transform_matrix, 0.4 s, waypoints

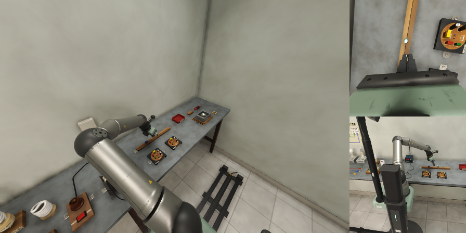R 569 -276 865, 9 -37 -92, -97 -25 1, 4. Base. Camera -7 86 1523, 55 -59 -58, -73 -68 0
matrix: 0.232 -0.969 0.085 0.569 -0.894 -0.247 -0.373 -0.276 0.383 0.010 -0.924 0.865; gripper: 0.004
base: 0.000 0.000 0.000

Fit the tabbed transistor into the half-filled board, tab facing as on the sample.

matrix: 0.716 -0.659 0.230 0.532 -0.582 -0.746 -0.324 -0.296 0.384 0.098 -0.918 0.874; gripper: 0.000
